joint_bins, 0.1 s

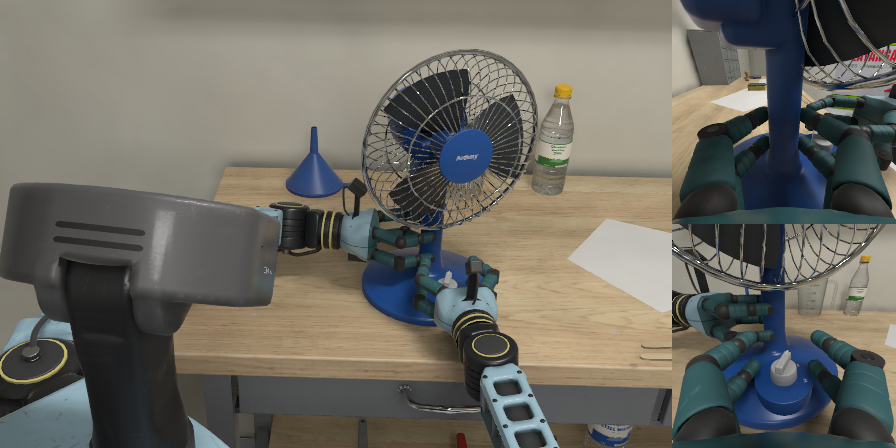R joints 71 -8 -76 46 148 -1 6, 672 225 69, 61 79 -4, 79 -61 0, 55, tips 19 -36 131, 19 36 131, -19 36 130, -19 -36 131. L joints 93 48 -118 49 -149 -57 -22, 699 292 89, 60 -80 -1, -80 -60 0, 26, tips 18 21 129, 19 -21 130, -19 -21 130, -19 21 130. Torso joints 576. Camera -102 -336 681, 60 63 -49, 73 -69 2

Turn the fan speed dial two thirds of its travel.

127 121 145 113 119 107 120 125 128 128 128 128 128 128 128 128 128 128 128 128 128 128 128 128 128 128 128 26 128 128 128 128 128 128 128 128 128 128 128 128 128
